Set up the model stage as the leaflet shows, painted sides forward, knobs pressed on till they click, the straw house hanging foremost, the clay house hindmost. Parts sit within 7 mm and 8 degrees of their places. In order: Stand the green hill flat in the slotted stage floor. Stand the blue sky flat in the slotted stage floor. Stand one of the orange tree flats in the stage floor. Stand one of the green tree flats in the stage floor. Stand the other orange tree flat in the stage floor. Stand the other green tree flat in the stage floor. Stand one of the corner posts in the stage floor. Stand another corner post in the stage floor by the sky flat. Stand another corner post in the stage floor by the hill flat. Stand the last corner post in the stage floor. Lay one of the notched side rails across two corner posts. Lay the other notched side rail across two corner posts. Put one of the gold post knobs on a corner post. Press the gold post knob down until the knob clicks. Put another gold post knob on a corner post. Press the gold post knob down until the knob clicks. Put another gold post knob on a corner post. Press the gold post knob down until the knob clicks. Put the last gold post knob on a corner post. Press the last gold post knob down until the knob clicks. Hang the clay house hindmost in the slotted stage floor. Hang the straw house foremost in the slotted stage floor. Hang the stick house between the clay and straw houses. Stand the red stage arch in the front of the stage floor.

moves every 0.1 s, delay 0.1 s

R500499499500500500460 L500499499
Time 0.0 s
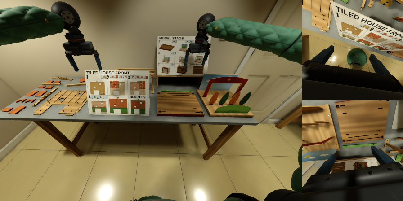C540 R572560418500600500401500489110e660522329 L418552378500600500599500511110e328515290

R504501493500504500460
R511506483500510500460
R518509475500516500460
R522511471500519500460
R522512470500520500464
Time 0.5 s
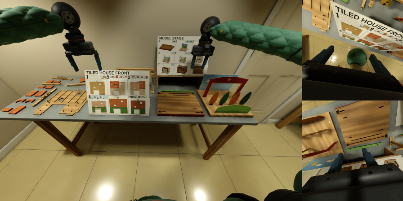C540 R577563411500600500400500506047e665524324 L418552378500600500599500511110e328515290

R522513470500521500500
R521513470500521500500e518509476
R521513470500520500500e517507475 L499499499
R522512469500520500500
R522512470500520500500
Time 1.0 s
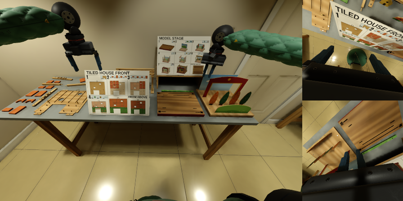C540 R588571396500600500409500541021e677529309 L418552378500600500599500511110e328515291

R522513469500521500500
R521513470500520500500
R523513472499520500500
R524513474499520500500
R525514478500520500500
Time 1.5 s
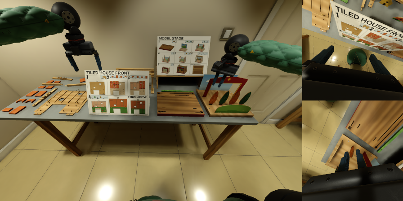C540 R600578382500600500430500571021e686536292 L418552378500600500599500511110e328515291

R527516482500520500500
R530518486500521500500
R530518489500520500500
R532518491500521500500
R533518492500521500500
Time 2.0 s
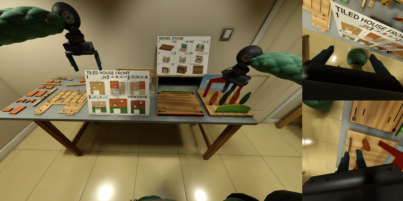C540 R615587375500600500460500591021e692543277 L418552378500600500599500511110e328515291

R532519493500520500500
R532519492500520500500
R530517493500519499500
R527515493500517499500
R517509495500511500500
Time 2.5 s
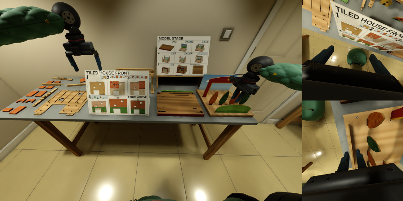C540 R632598372500600500494500600021e695548264 L417552379500600500599500511110e328515291

R508504497500505500500
hold
hold
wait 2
R499497499
R499496498
